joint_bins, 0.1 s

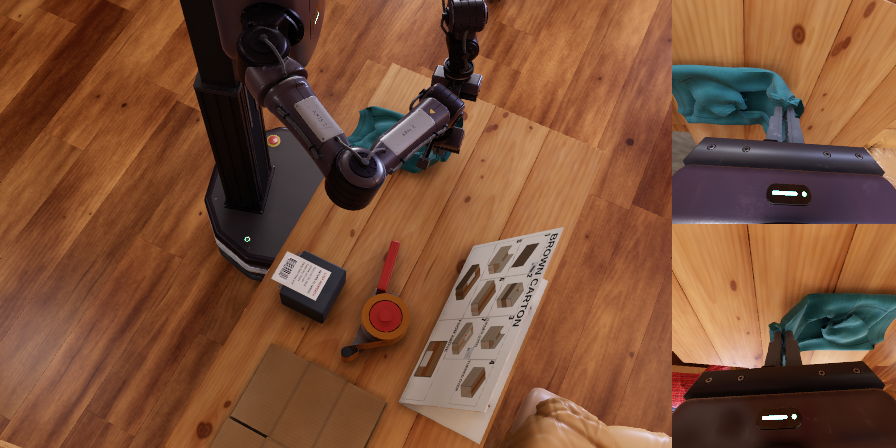R joints 84 47 -103 110 -60 -10 67, 450 -127 112, 12 21 -97, -98 15 -9, 4. L joints 93 17 -114 94 -53 1 67, 467 -20 113, 5 -24 -97, 98 -15 9, 5. Torso joints 775. Base. Camera 374 -1056 1624, -8 41 -91, 98 19 0

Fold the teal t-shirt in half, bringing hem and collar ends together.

128 130 129 135 127 124 132 2 129 130 129 135 127 124 131 15 128 128 128 128
